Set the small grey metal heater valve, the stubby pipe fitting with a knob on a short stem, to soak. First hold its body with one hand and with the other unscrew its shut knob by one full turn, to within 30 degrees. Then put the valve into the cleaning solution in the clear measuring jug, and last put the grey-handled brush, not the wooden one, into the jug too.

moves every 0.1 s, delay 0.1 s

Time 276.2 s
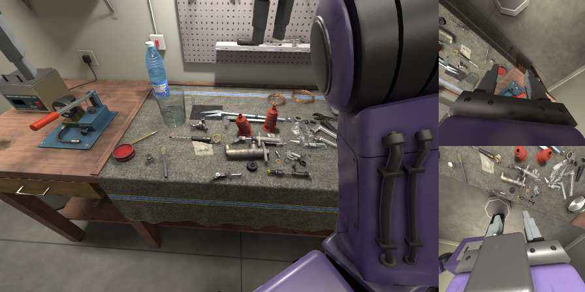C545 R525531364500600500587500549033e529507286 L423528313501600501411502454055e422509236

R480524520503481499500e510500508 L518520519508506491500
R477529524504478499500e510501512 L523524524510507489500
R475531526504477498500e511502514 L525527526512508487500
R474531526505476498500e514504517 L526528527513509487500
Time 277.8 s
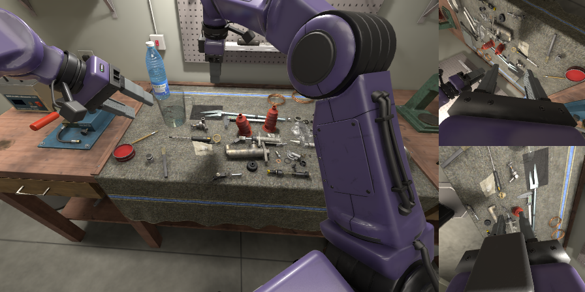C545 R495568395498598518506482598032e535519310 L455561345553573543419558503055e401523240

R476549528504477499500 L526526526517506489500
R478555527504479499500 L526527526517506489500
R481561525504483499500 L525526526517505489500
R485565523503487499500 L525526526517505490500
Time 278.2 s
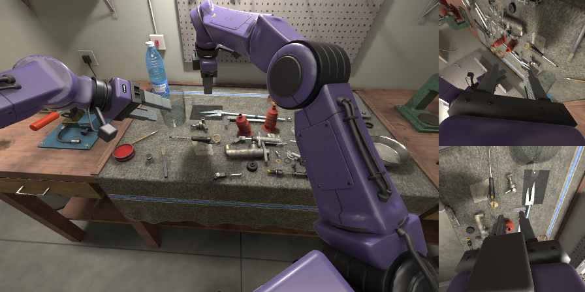C545 R487584404494598521482478596032e531529318 L463570353564558550427565519055e397532246

R490564520502491499500 L524525525517504490500
R493559516502494500500 L522524523516503491500
R496548512501496500500 L518519519513502493500
R497535508 L513514513510502495500
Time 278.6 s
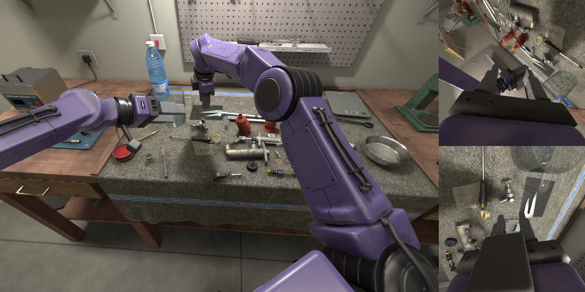C545 R484603410493597523472476593032e529540324 L470578361572541556435567534055e395546254

R499521504 L508508508506501496500
hold
R500504501 L502501501
hold
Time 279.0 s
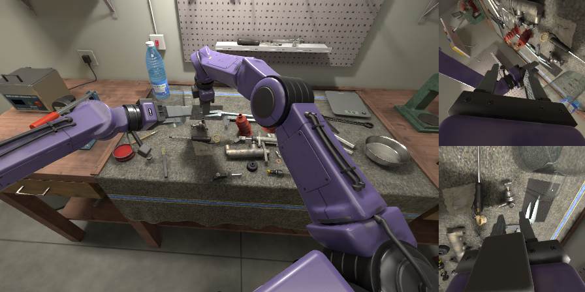C545 R484610412493597523471476593032e528546326 L473580364574534558438567540055e394554257

hold
hold
R499504500
R499509502
R498519504
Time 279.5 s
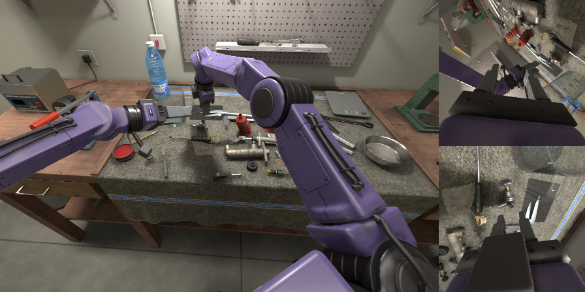C545 R483611412493597523471476593032e528546327 L473580364574534558438568540055e394554257

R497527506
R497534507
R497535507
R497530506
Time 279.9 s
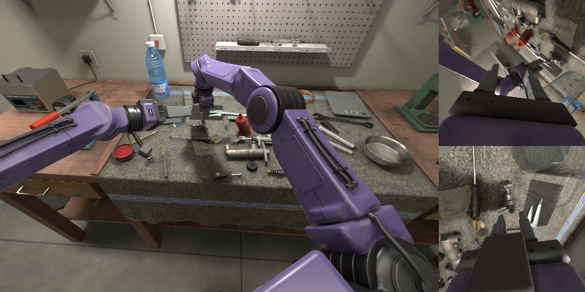C545 R483618414493597522471476593032e526552328 L473580364574534558438568540055e394554257

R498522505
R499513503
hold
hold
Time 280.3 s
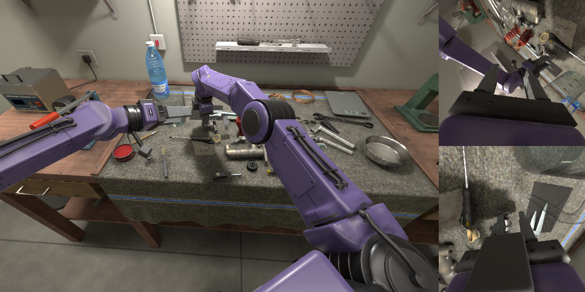C545 R482626415493597522471476593032e524560329 L473580364574534558438568540055e394554257

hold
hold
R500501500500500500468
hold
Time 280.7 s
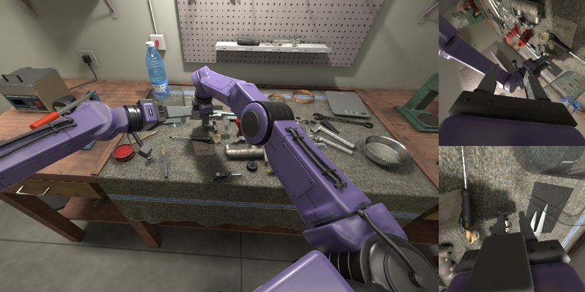C545 R482627416493597523471476593032e524561329 L473580364574534558438568540055e394554257

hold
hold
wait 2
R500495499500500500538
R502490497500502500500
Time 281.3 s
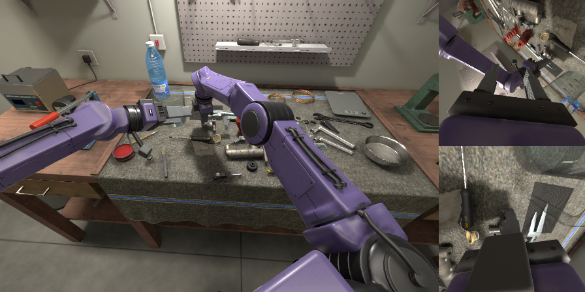C545 R482627416493597523471476593000e524561329 L473580364574534558438568540055e394554257

R506483495499506500500
R511478493498511500500
R518481492497515499500
R523488493496519499500
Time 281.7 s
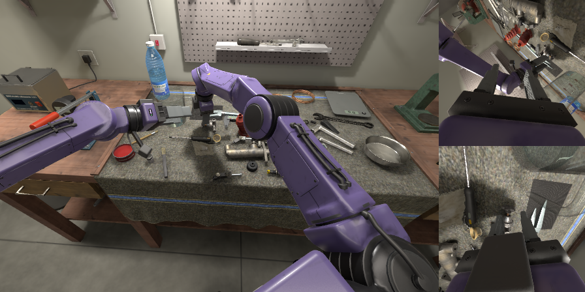C545 R483623414494597522475477594038e526556329 L473580364574534558438568540055e394554257

R525496494496520499500
R525502495496520499500
R520509497497516500500
R514516499498511500500
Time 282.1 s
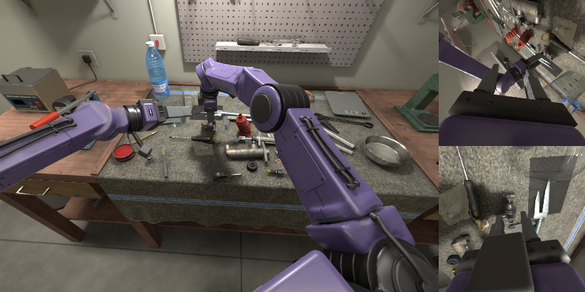C545 R490620412499598519495481598038e529550328 L473580364574534558438568540055e394554257

R508519501
R503518502
R501511502
R500506501
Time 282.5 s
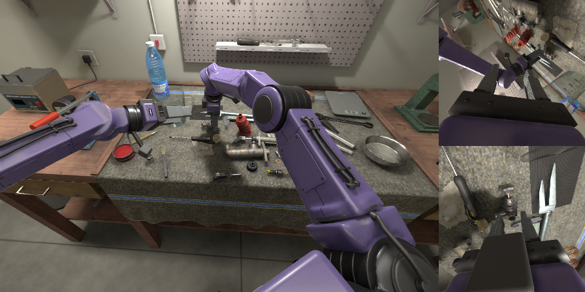C545 R494625412501598517505483598038e530552329 L473580364574534558438568540055e394554257

hold
hold
hold
hold
R500500500500500500462
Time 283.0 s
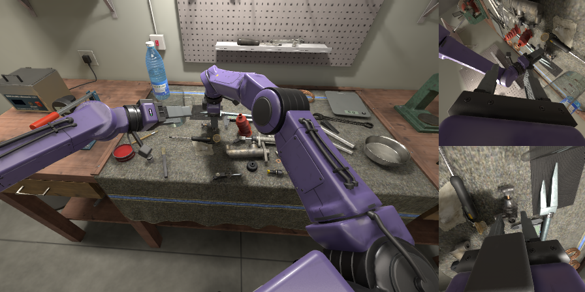C545 R494627413501598517505483598038e529553330 L473580364574534558438568540055e394554257

hold
hold
hold
hold
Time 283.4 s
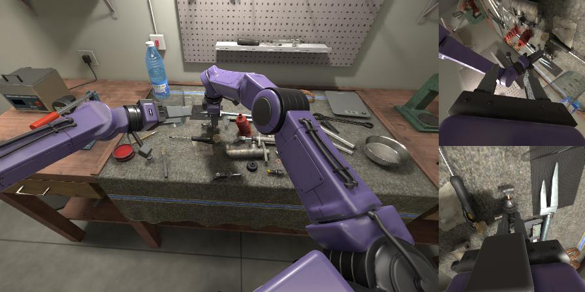C545 R494627413501598517505483598014e529553330 L473580364574534558438568540055e394554257

hold
R500494500 L500500500508504506500
R500488499500499500500 L500500500517508513500
R499475497499498501500 L500500500529513522500e496515501
R499463494498496502500 L500499499538518530500
R499449488497493503500 L500500499546521535500
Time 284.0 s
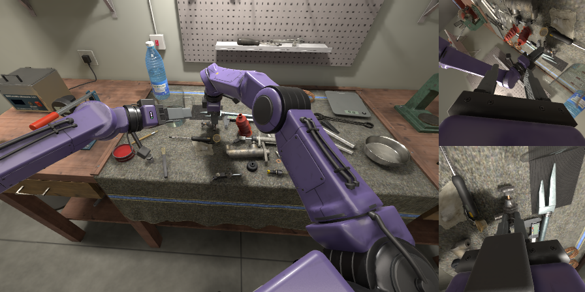C545 R494624412500599517504483598014e530552329 L473580364574534557434554553055e394556257

R499442482496489505500 L500499499550523539500
R498444475494484506500e517462487 L500500499553524540500
R498450470493481507500 L500499499554524541500
R498459466492480508500 L499500499554524541500
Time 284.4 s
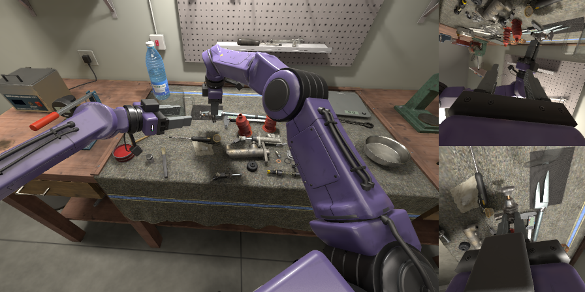C545 R494608408495599513494487599014e534542326 L473580364575534557442491581055e393563258

R498466465492479508500 L499500500554524542500e499526501
R498472464492479509500 L500500500554524542500
R498475464492478509500 L500500500554525542500
R498476463491478509500 L500499500554525542500
